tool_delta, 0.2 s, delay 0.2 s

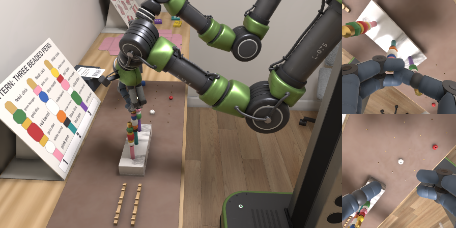R -94 462 974, 0 100 0, 80 0 60, 45, tips 0 -31 129, 12 30 131, -12 30 131. L -115 494 746, 0 100 0, -59 0 81, 0, tips 0 2 126, 12 -2 128, -12 -2 128. Base. Camera 666, 0 57 82, 100 0 0

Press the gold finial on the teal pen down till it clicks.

R499501499500500500501t500500500i500500500m500500500 L500499490500500500500t500496498i500504499m500503499 B500500500
